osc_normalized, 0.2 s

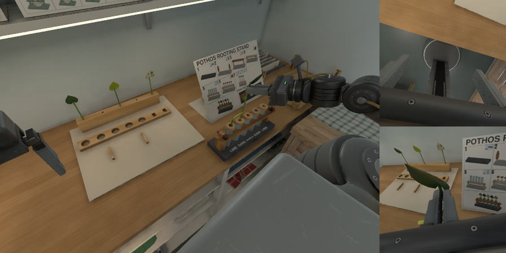R 373 -539 1160, 90 29 -32, 30 -95 0, 4. L 379 75 1243, 0 0 -100, 0 -100 0, 110. Base. Head -40 46. Camera 112 -52 1512, 53 -45 -72, -64 -77 0

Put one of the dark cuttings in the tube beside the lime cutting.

[-0.002, 0.005, -0.024, -0.009, -0.010, 0.021, 1.00, 0.000, 0.000, 0.000, 0.000, 0.000, 0.000, -1.00, 0.000, 0.000, 0.000, 0.000, 0.000]
